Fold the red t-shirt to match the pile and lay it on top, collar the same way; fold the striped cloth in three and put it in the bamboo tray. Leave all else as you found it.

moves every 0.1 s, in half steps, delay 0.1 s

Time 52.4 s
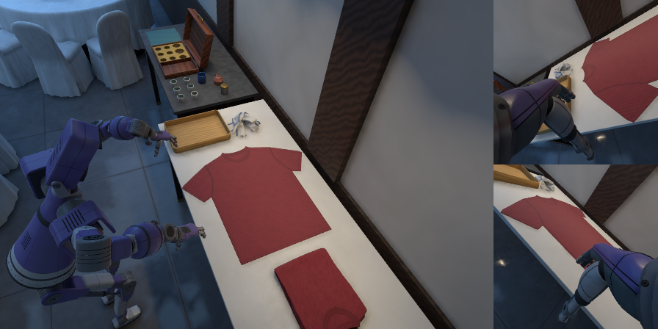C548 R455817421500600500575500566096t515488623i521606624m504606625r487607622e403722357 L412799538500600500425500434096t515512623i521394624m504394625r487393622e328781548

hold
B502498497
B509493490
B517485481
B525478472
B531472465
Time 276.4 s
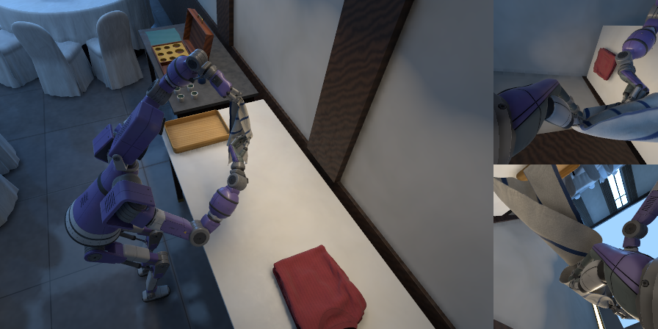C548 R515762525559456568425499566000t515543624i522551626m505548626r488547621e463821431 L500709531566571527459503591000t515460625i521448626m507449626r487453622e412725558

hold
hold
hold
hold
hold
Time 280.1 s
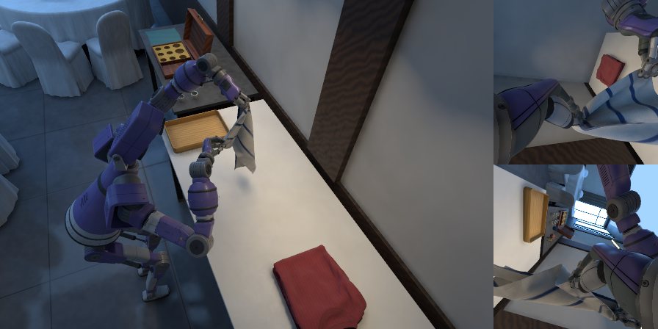C548 R486751501572538559441489580000t514544624i522550626m503548626r488547621e472784402 L510710521566573518465508593000t515460625i521448626m507449626r487453622e420724542

R480484483486504520500 L511512492
R480482486486504520500 L513514490499502501500
R482482487486504520500 L511514489499502501500
R485482484484504521500 L511514489
R485482484486504520500 L513516490499502499500
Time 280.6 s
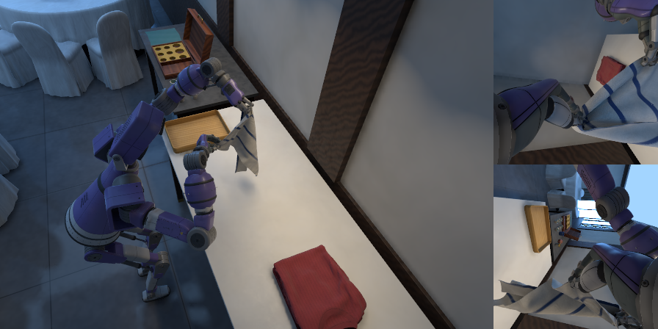C548 R481748497566556550446489583000t514544624i522550626m503548626r488547621e474774405 L513713518565574516467509594000t515460625i521448626m507449626r487453622e422726541

R484482487486504520500 L511518489
R489484489486504520500 L510518490499502501500
R490484490487504518500 L510518490499502501500
R490482490487504518500 L511518489497502500500
R493484490487504518500t507538477 L511518489
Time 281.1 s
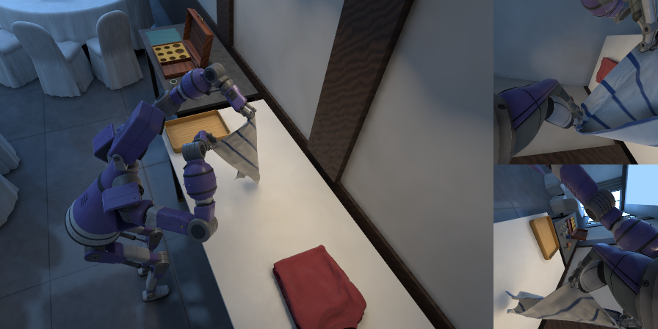C548 R477744493555573540451490586000t513545624i522550626m503549627r488547621e475765410 L516719515565574514469510594000t515460625i521448626m507449626r487453622e424729542

R493484490487504518500 L510520490499502499500
R494484491486504517500 L510520490500504500500
R496484493487504516500 L510518490499502501500
R496486493489504517500 L509520489
R496486493489504517500 L507520490500502500500
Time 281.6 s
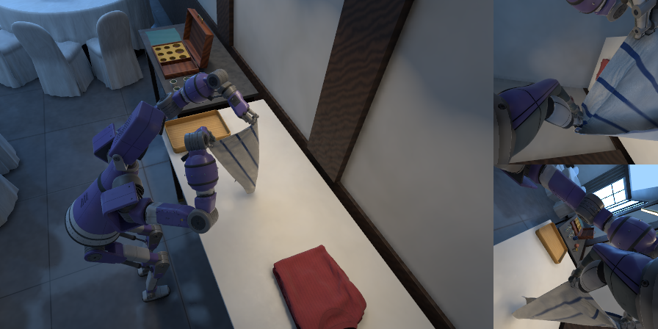C548 R475740490543586528455493589000t513545623i522550626m503549627r488547621e475757414 L519724512565575511470511595000t515460625i521448626m507449626r487453622e426733543

R497486494489504514500 L509518492497502500500
R499488496490504513500 L507518490497502500500
R497488494489504514500 L507520490e501506507
R499488496490502513500e494476508 L506518492
R500488494491502514500e492472500 L506516492500502500500
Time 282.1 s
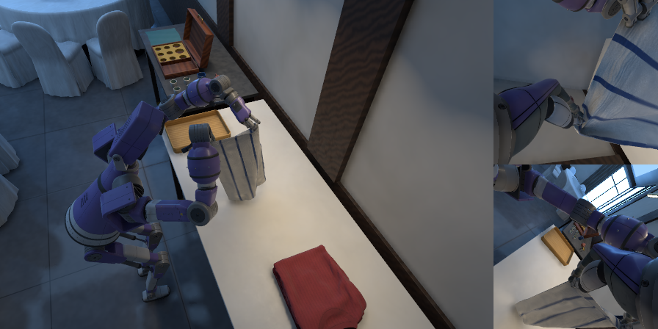C548 R474737488531593517459497591000t513545623i522550626m503549627r488547622e474751418 L521729509565575510472512595000t515460625i521448626m507449626r487453622e427735545

R500488494493504513500e493476501 L506516492
R501490496491504511500e493478504 L506514492
R500492497491502511500e493478504 L504514493497500500500
R500490497493502510500e493482501 L503514494
hold
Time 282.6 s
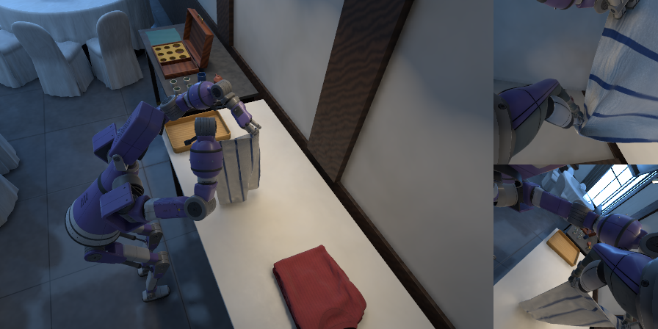C548 R474734487520598509462500592000t513546623i522550626m503549627r488547622e472745419 L522733506565575508473514595000t515460625i521448626m507449626r487453622e428738547

L503504500
hold
hold
hold
hold
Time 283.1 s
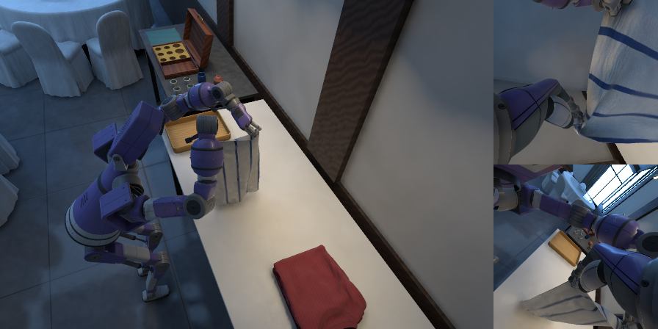C548 R474734487519598508462500592000t513546623i522550626m503549627r488547622e472744419 L522734506565576508473514595000t515460625i521448626m507449626r487453622e428738547

hold
hold
hold
hold
hold
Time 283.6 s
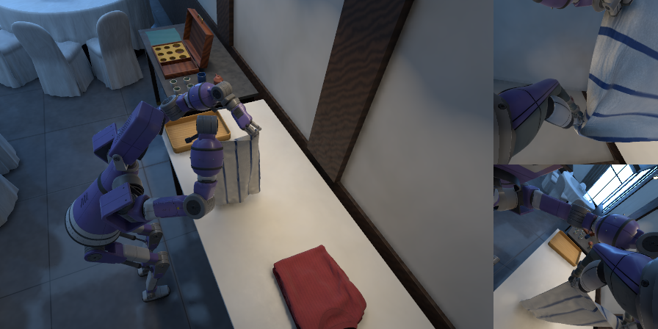C548 R474734487519598508462500592000t513546623i522550626m503549627r488547622e472744419 L522734506565576508473514595000t515460625i521448626m507449626r487453622e428738547

hold
hold
hold
hold
hold
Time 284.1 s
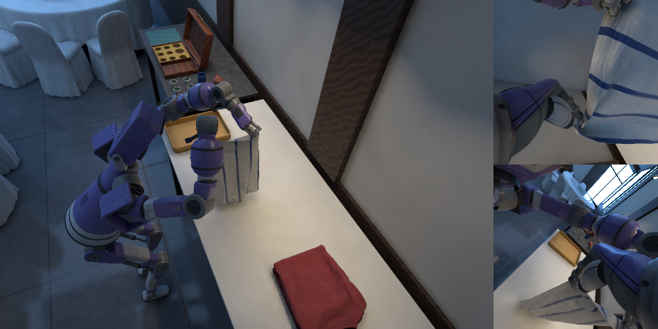C548 R474734487519598508462500592000t513546623i522550626m503549627r488547622e472744419 L522734506565576508473514595000t515460625i521448626m507449626r487453622e428738547

hold
hold
hold
hold
hold
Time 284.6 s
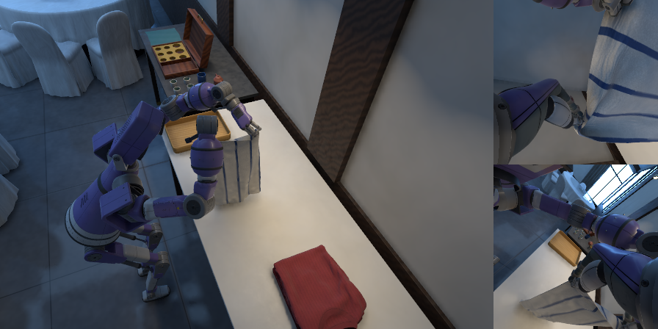C548 R474734487519598508462500592000t513546623i522550626m503549627r488547622e472744419 L522734506565576508473514595000t515460625i521448626m507449626r487453622e428738547

hold
hold
hold
hold
hold
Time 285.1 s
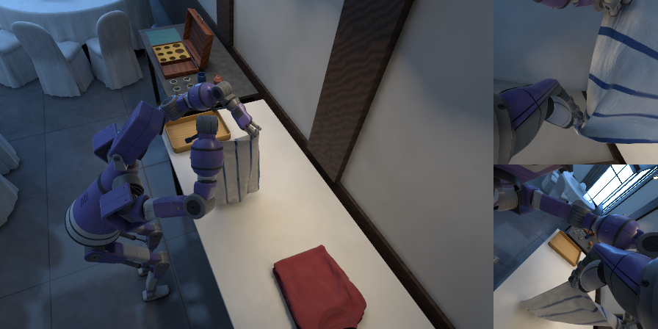C548 R474734487519598508462500592000t513546623i522550626m503549627r488547622e472744419 L522734506565576508473514595000t515460625i521448626m507449626r487453622e428738547

hold
hold
hold
hold
hold
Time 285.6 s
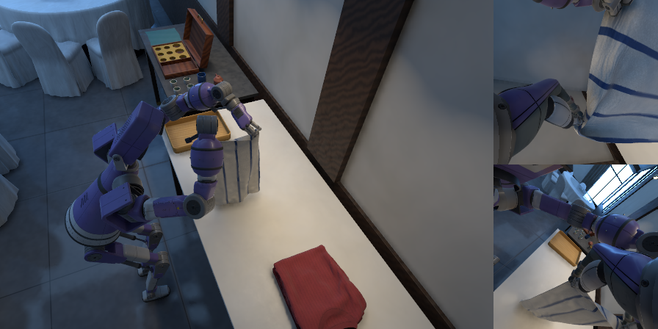C548 R474734487519598508462500592000t513546623i522550626m503549627r488547622e472744419 L522734506565576508473514595000t515460625i521448626m507449626r487453622e428738547

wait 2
R499500496 L499500499
R497500492500500503500 L496502493
R494500489 L497502489
R494502486499500501500 L496502487501502501500
R493502484499500501500 L494502486
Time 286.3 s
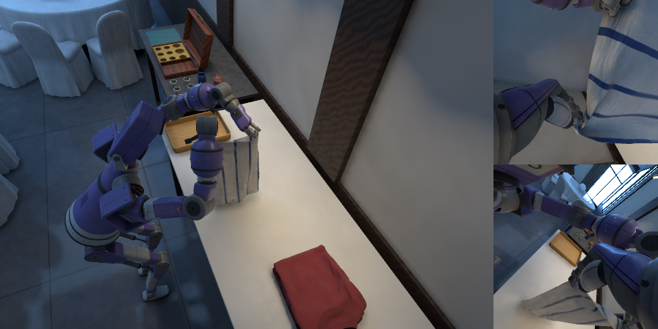C548 R474734484518598507462500592000t513546623i522550626m503549627r488547622e472745417 L521734504565576508473513595000t515460625i521448626m507449626r487453622e428738547

R493502484500500503500e496498482 L494502486500500500500
R494502483500500503500e493496476 L493502484
R494502483500500503500e493496476 L493502482499500501500
R494502483e494498480 L493502482
R493502482497500503500 L493502482
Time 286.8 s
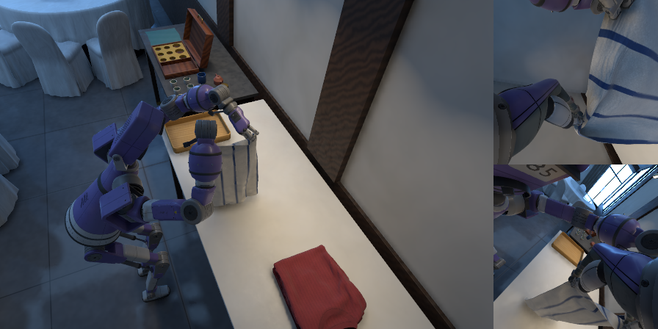C548 R472735479516598507462500592000t513546623i522550626m503549627r488547622e471745412 L519735499564577507473514595000t515460625i521448626m507449626r487453622e428738547

R494502483 L493502484
R496502484499500504500 L493500484501500501500
R494502486 L494502486
R494502486 L496502484499500501500
R496502487499500501500 L496502487
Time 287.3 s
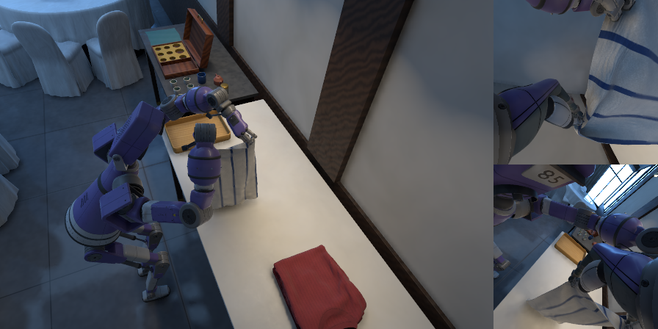C548 R470735475514599506462500592000t513546623i522550626m503549627r488547622e470746409 L517735495563577507473513595000t515460625i521448626m507449626r487453622e428737546

R497500492 L496502490
R497500494
L499500499
hold
hold
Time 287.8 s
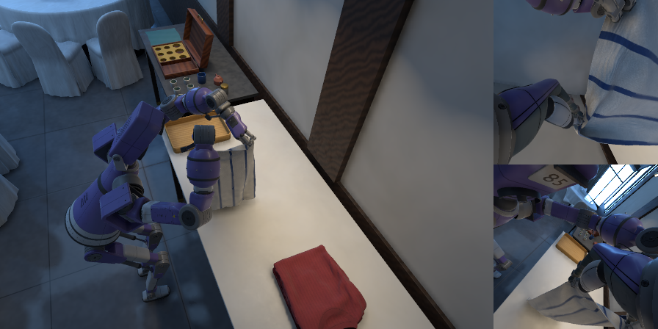C548 R470735474513599505462500592000t513546623i522550626m503549627r488547622e470746408 L516736493563577507473514595000t515460625i521448626m507449626r487453622e428737546

hold
hold
hold
R499508504500500503500 L499508507
R497518511 L497518511500500503500
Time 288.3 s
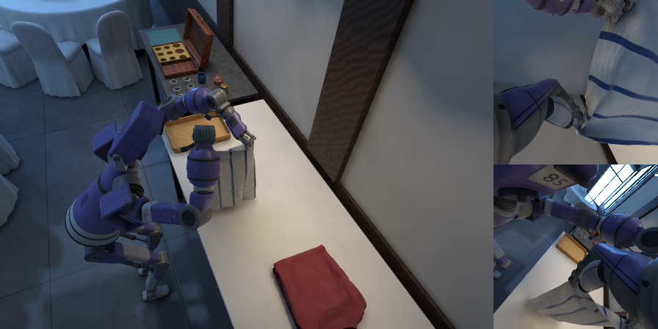C548 R470736474513599505462500592000t513546623i522550626m503549627r488547622e470746408 L516736494563577507473514595000t515460625i521448626m507449626r487453622e428738547

R496522516500502503500 L494522514
R494522514499502504500 L494522514500500503500
R494520514 L493520516
R494522517 L493522516499500504500
R493522518500500503500 L493522518
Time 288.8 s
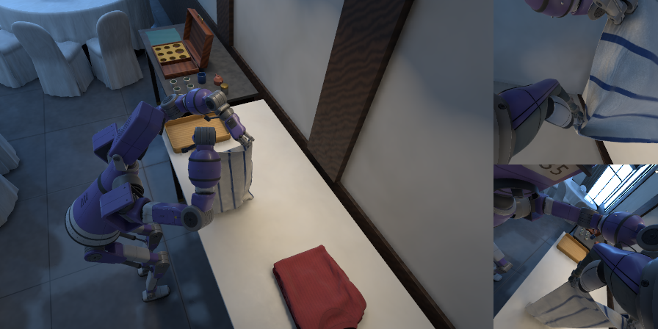C548 R468742479511599505462500593000t513546623i522550626m503549627r488547622e471750409 L514742498561579507472513595000t515460625i521448626m507449626r487453622e427741553

R493522518499500504500 L493522518497502503500
R493522521497500503500 L493522521e491510525
R491524523 L491522523500500503500
R490522524497500503500 L490522524500500503500
R489522525496500501500 L489522525499500504500
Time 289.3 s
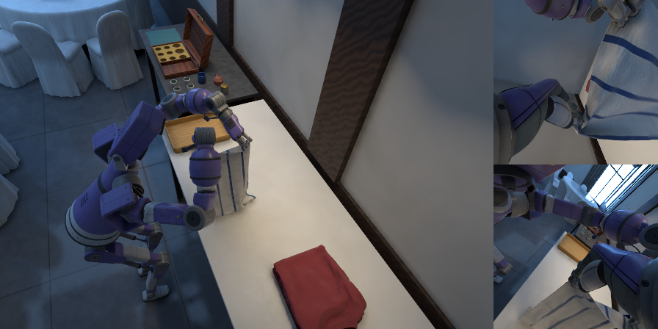C548 R466748484508600502462501593000t513546623i522550626m503549627r488547622e473752411 L512748504559580506472514595000t515460625i521448626m507449626r487453622e424745560

R489522528 L490522527499500504500
R489522528497500503500e503500511 L489522528499500504500
R489522528497500503500 L489522528
R487522530497500500500 L489522528497500503500
R487524530496500501500 L489522531499500504500
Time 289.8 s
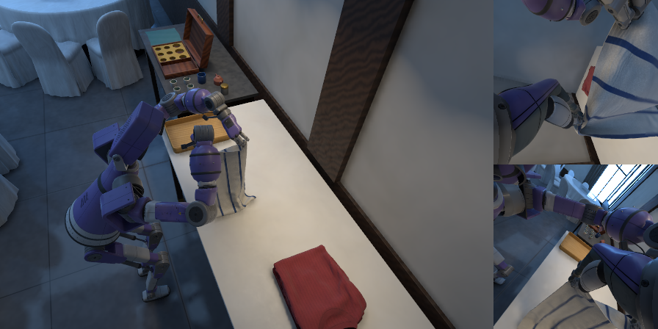C548 R463755492507600499462504593000t513546623i522550626m503549627r488547622e474752416 L509755511557582504472515595000t515460625i521448626m507449626r487453622e421750567

R487526532497502503500 L489524531499500504500
R489528531497502503500 L489526531499500504500
R487528530 L489528531
R487526530499500501500 L489528531499500504500e483512523
R487528530 L489528531500500506500
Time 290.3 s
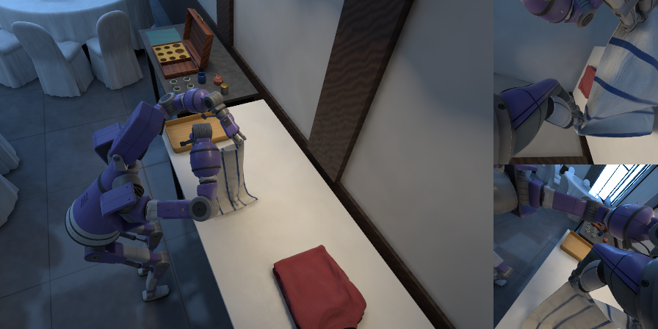C548 R459762501505600496463506593000t513546623i522550626m503549627r488547622e476754422 L505762520553584503471515595000t515460625i521448626m507449626r487453622e417754574

R487530530499500501500 L487530530500500506500
R489530531 L487530530
R487530532499500501500 L489530531499498504500
R486532531 L489530531500498506500
R487530530499500501500 L489530531500500506500
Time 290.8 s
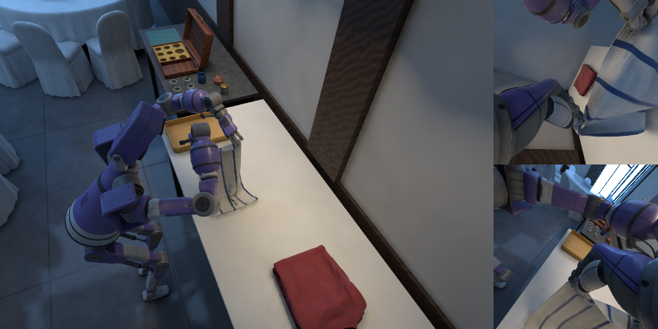C548 R456770509505600495463507593000t513546623i522550626m503549627r488547622e477758428 L502770528550587504470514594000t515460625i521448626m507449626r487453622e413759580

R489530531499500501500 L489530531499500504500
R487532532499500501500e501506521 L489532531499500504500
R486532531499500501500 L489532531500500506500
R487530530499500501500 L489530531
R489530531499500501500 L487530530499500504500
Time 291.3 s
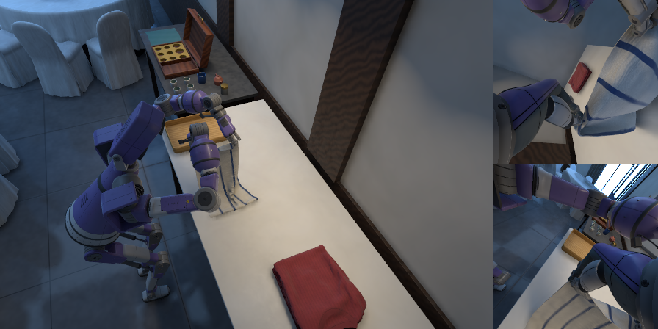C548 R452779518503600493463508592000t513546623i522550626m503549627r488547622e477760435 L498779537546589503469513594000t515460625i521448626m507449626r487453622e408765584

R487530532499500501500 L487530532500498506500
R486530531499500501500 L489530531500498506500e482506513
R487530530 L489530531
R489530531 L487528530500500503500
R487528532 L487528530500500506500
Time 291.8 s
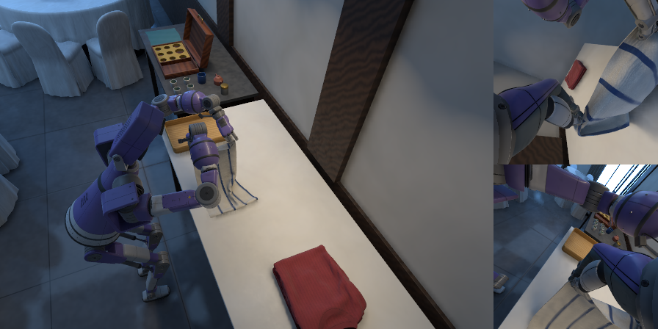C548 R449787527503600492462509592000t513546623i522550626m503549627r488547622e477763443 L495787546543590503468512594000t515460625i521448626m507449626r487453622e403768588

R487528530 L489528531
R487528530 L489528531500500503500
R487528530 L487526530500500503500
R487528530e494504525 L489526531500500506500
R489526528 L490526530
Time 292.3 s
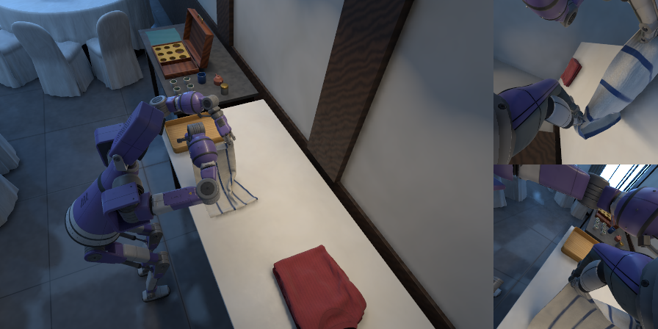C548 R445795535502600492462509592000t513546623i522550626m503549627r488547622e476766450 L491795554539592503467511594000t515460625i521448626m507449626r487453622e399772590

R489526528 L489526528500498503500
R489526528 L489526528500498503500
R489524525 L490524527500500503500
R487524527 L490524527500500506500
R490522527 L489522525
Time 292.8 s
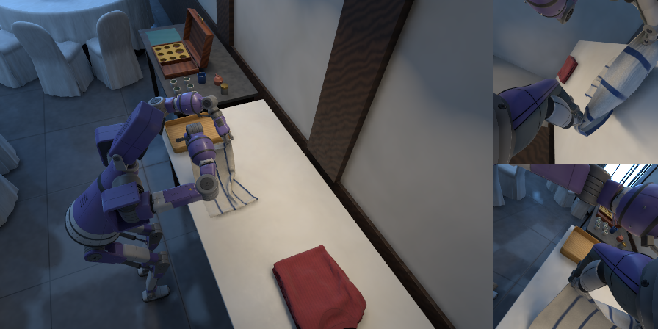C548 R442803543503600492462509592000t513546623i522550626m503549627r488547622e474769457 L488802562535594503466510594000t515460625i521448626m507449626r487453622e396775592

R490522524 L489522525500500503500
R490522524 L491522525500500503500
R490522524 L491522525500500503500
R490522524 L491520523500498503500
R490520524 L491520523500498503500
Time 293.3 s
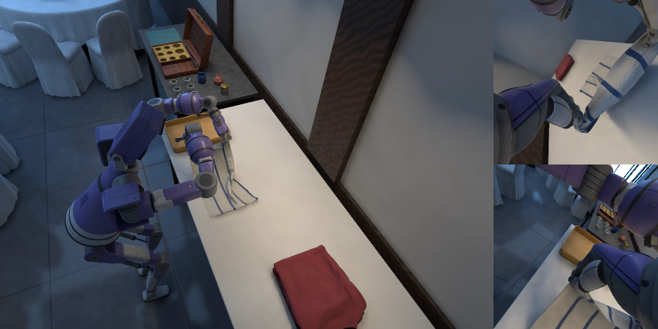C548 R439808549502600492462509592000t513546623i522550626m503549627r488547622e472772463 L486808569533594503465509593000t515460625i521448626m507449626r487453622e393778593

R490518521 L491518523500500503500e492500503
R491518520 L491518520500500503500e494500503
R491518520 L491516520500500503500e494500503
R491516520e491500517 L491518520
R493514518e493494513 L493514518500500503500
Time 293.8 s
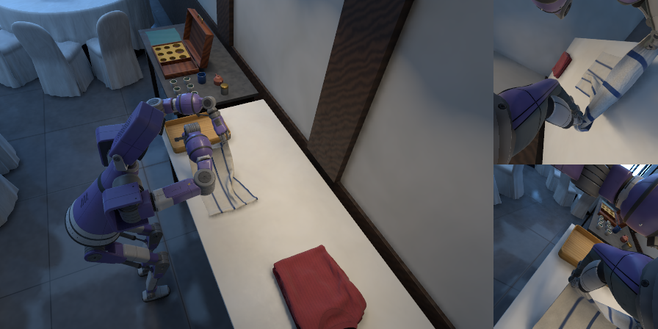C548 R437813555502600492462509592000t513546623i522550626m503549627r488547622e470774468 L483813574531595503465508593000t515460625i521448626m507449626r487453622e391778594

R493514516e493494513 L493514516
R497510508e496496507 L497508508
hold
hold
hold
L500500500
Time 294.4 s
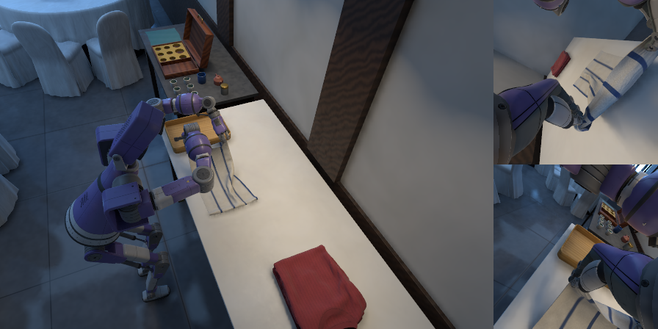C548 R436815557503600492462508592000t513546623i522550626m503549627r488547622e469773470 L482815576530595503465508593000t515460625i521448626m507449626r487453622e391779594

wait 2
Lt505459476i497525487m498513493
L501500501t504466483i498521490m498511494
Lt502473488i498516493m497508496
L504500501t501480492i498513495m497506497
L506500503t502483494i500511496
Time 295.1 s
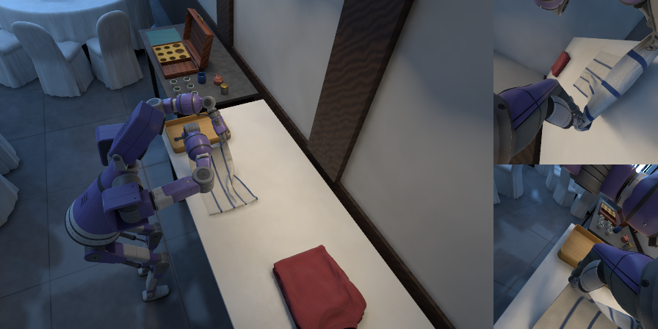C548 R436815557503600492462508592000t513546623i522550626m503549627r488547622e469773470 L483815577530595503465508593000t514460625i520447626m503450625r487453622e391779593

L506500503t502486495i500510496m501504498
L507500501t502487496i500509497m501503499
L507500501t501488496i499508497
L507500504t501489497i499507498
L507500504t501490497
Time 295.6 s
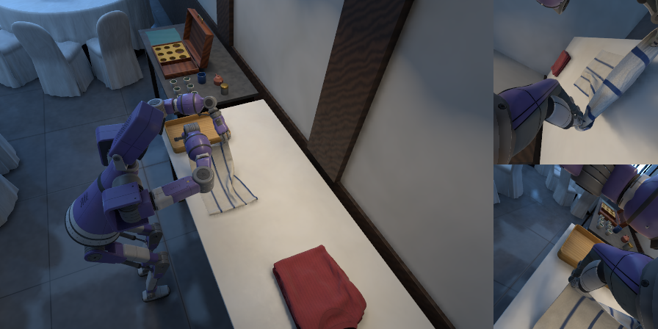C548 R436815557503600492462508592000t513546623i522550626m503549627r488547622e469773470 L484815577530595503465508593000t515461626i521449626m504450626r487453622e393779593

L508500503
L508500503
L507500504
L507500504t500490497m500502498
L508500503
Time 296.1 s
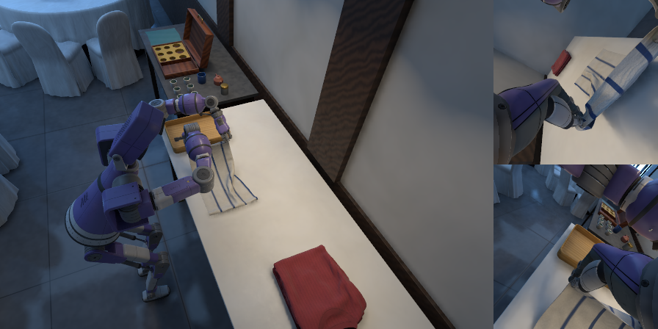C548 R436815557503600492462508592000t513546623i522550626m503549627r488547622e469773470 L486815578530595503465508593000t515461626i521448626m504449626r487453622e395779592

L508500503i500505498
L508500503t500490497m500503499
L506500503
L506500503499498499500
L506500503
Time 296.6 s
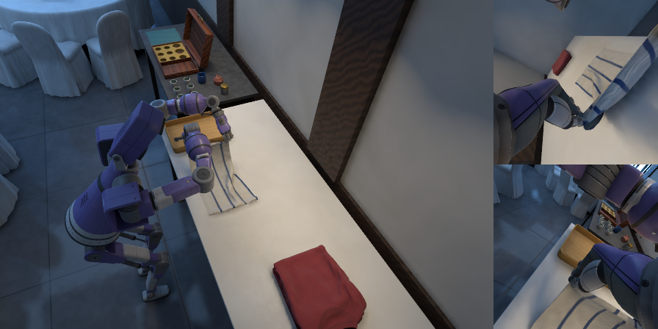C548 R436815557503600492462508592000t513546623i522550626m503549627r488547622e469773470 L488815579530595503465508593000t514461626i522449626m504450626r487453622e397779591

L506502503
hold
L503500500501500499500
hold
hold
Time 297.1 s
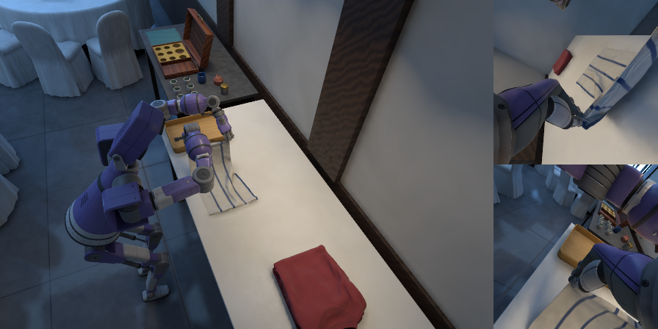C548 R436815557503600492462508592000t513546623i522550626m503549627r488548622e469773470 L489815579530595503465508593000t514461626i522450626m504450626r487453622e397779591

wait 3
L504500501
L508500503
L510500504
L507500504
L507500504
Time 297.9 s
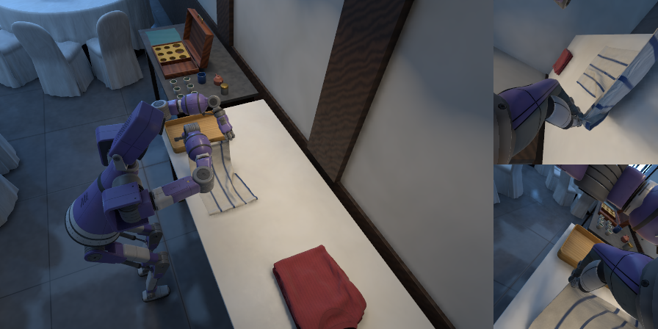C548 R436815557503600492462508592000t513546623i522550626m503549627r488548622e469773470 L490815580530595503465509593000t512461625i522451625m504451625r487453622e399779590

L508500503
L508500503i499503499
L508500503
L507500504
hold
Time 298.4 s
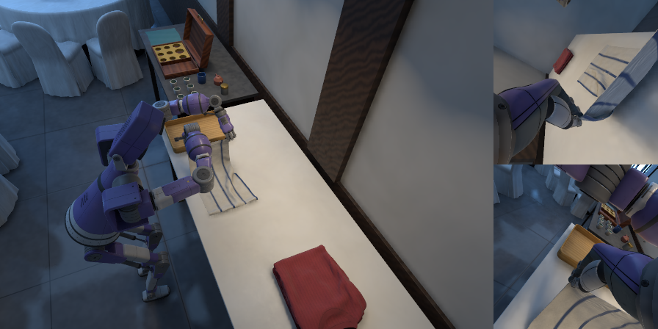C548 R436815557503600492462508592000t513546623i522550626m503549627r488548622e469773470 L492815580530595503464509593000t513461625i522450625m504451625r487453622e401779589

hold
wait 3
R503488494 L506486494t503487497i499506498m500503499
R510476487 L509474486t505475491i498513495m501506497
R516468482500500500500 L510466479t507462481i497521490m501510494
R517466480 L510464476t508456475i497526487m501512493
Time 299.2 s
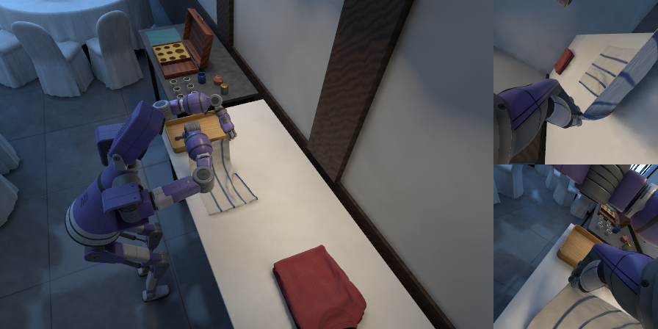C548 R438812556503600492462508592000t513546623i522550626m503549627r488548622e470771468 L493811578530595503464508593000t513459625i521449626m504452625r487453622e402777588

R516466479 L511462475
R516462476 L511460475501500501500
R514460472 L513460470
R514458466 L513456468
R513456465 L514454466
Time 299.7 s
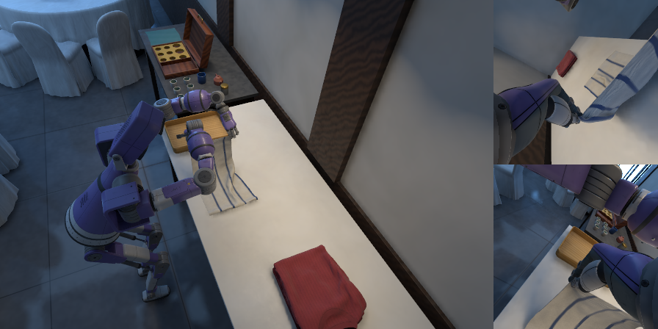C548 R442801549503600492462508592000t513546623i522550626m503549627r488548622e472766461 L496801571530595504464508593000t511455624i521451625m506449627r487453622e406772586

R513454465 L514452466e516470487
R513454462e509472469 L516452465
R511454460 L516452462
R513452459 L517452460
R514454460 L519452462
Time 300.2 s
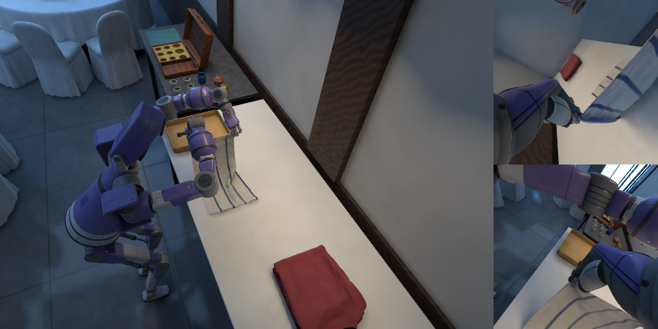C548 R446789538503600492462508592000t513546623i522550626m503549627r488548622e475760452 L500787561530595504464508593000t511455624i521451625m506449627r487453622e412765581

R514454460501500501500 L517454460501500499500
R514458460 L517454460504500499500
R516458459503500503500 L517456460506498497500e518464476
R516458459504500501500 L517458460504498499500
R516462462504500501500 L516462462506498500500
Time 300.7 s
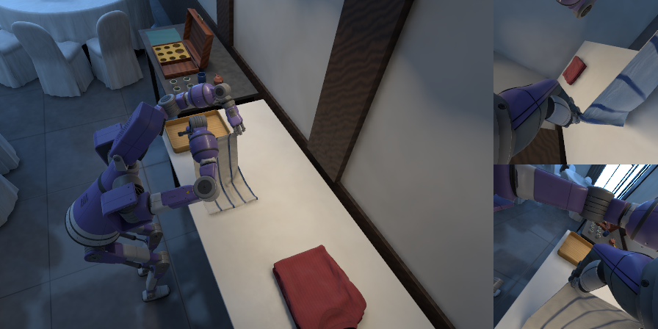C548 R450776527502600495462506592000t513546623i522550626m503549627r488548622e476756442 L504774550531595507464505593000t512454624i521451625m506449627r487453622e417756574

R514464463503500503500 L517464463506498500500
R514464463503500503500 L517462463504500499500
R513466465 L516466465504500499500
R513468468501500501500 L514470469504498499500
R513472470503500503500 L514472472504498499500
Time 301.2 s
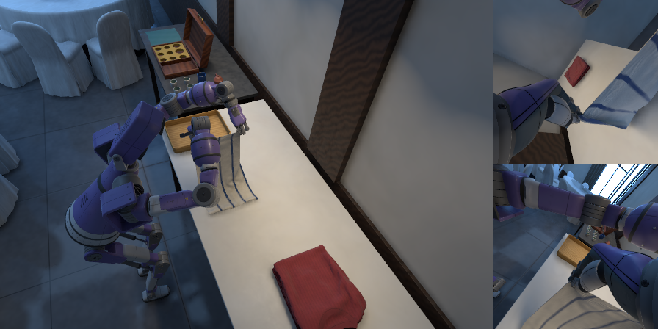C548 R454766517501600498462502592000t513546623i522550626m503549627r488548622e476754434 L508764540531594511463501593000t512454624i521451625m506449627r487453622e423749565

R511476475 L513476473
R509478477501500501500 L511478475503500497500
R506486486 L507486487
hold
L501502501500500500500
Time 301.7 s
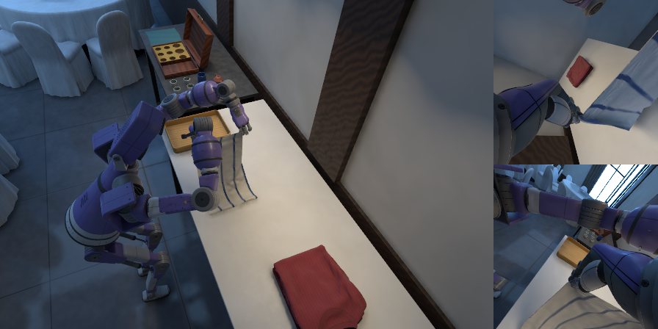C548 R457761512500600500462500592000t513546623i522550626m503549627r488548622e476754431 L511759534532594513462500593000t512454624i521451625m506448627r487453622e425746560

hold
L501502501
hold
hold
hold
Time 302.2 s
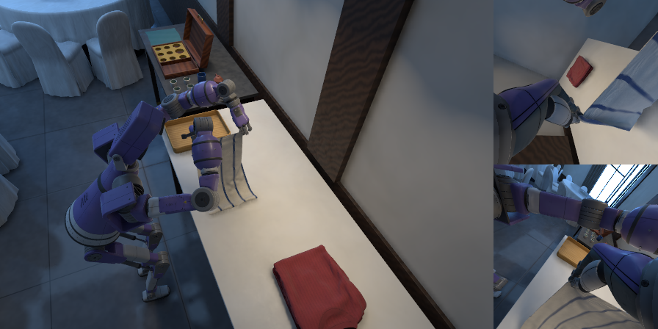C548 R457761512500600500462500592000t513546623i522550626m503549627r488548622e476754431 L511759534532594513462500593000t512454624i521451625m506448627r487453622e425746560

hold
hold
hold
hold
hold
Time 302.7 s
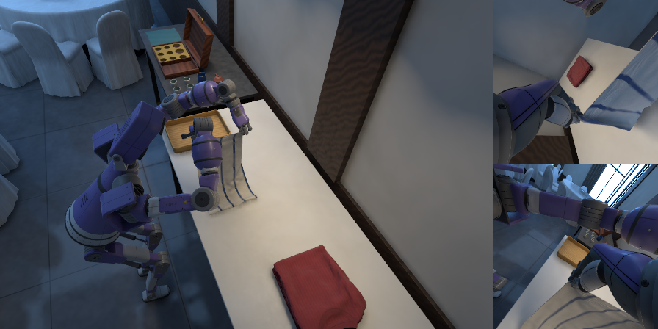C548 R457761512500600500462500592000t513546623i522550626m503549627r488548622e476754431 L511759534532594513462500593000t512454624i521451625m506448627r487453622e425746560

R496510507 L499510510
R493518516e500500506 L494518517
R493522521 L493524521499500501500
R491522523 L493526524
R491526523497502500500 L493526521497500500500
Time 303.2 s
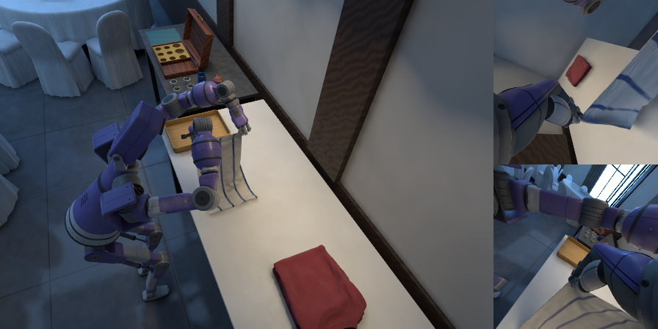C548 R455765515500600500462500592000t513546623i522550626m503549627r488548622e476755432 L509763537531594513462500593000t512454624i521451625m506448627r487453622e423749564

R491526523 L491526523e483512528
R490526521 L490528524497502500500
R491528523 L490528524
R491530525499500499500 L491530525499500501500
R491530525 L490530527499500501500
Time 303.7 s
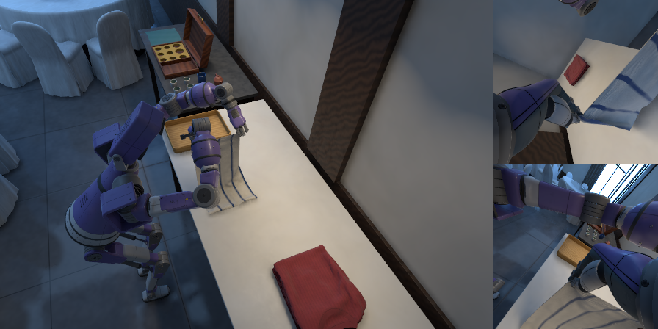C548 R453772521501600498462502593000t513546623i522550626m503549627r488547622e477757437 L507770543531594511463502593000t512454624i521451625m506448627r487453622e420753571

R489530525 L490532527
R489532525 L489532525497500500500
R489532525497500500500 L489534525
R490530527 L489532528497502500500
R489534528 L489534528
